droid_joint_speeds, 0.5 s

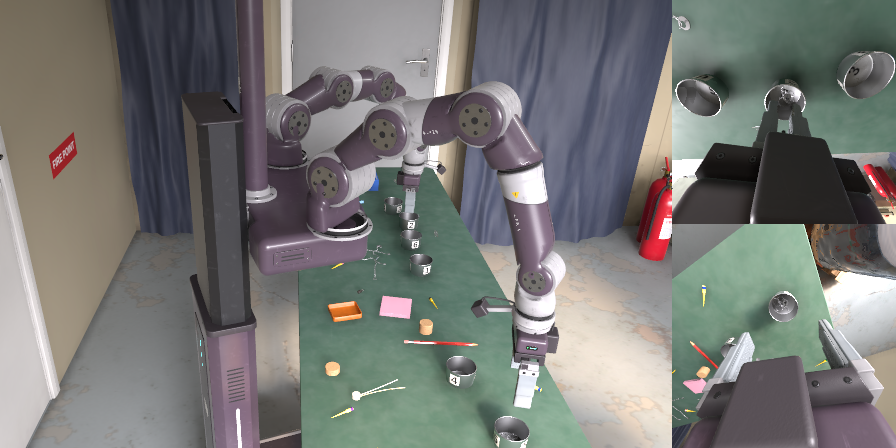R joints 55 45 14 100 1 20 -23, 289 -513 154, 1 -1 -100, -54 -84 0, 94. L joints 22 71 12 60 0 37 127, 528 377 72, 0 1 -100, 52 85 1, 20. Torso joints 832. Base. Camera -340 -1193 882, 33 83 -44, 93 -36 2

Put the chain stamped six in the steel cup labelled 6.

[0.00, -0.01, 0.06, -0.05, 0.00, -0.01, 0.00, 0.00, 0.14, -0.41, 0.26, 0.70, 0.02, -0.54, -0.22, 0.70, 0.009, 0.000, 0.000, 0.000]
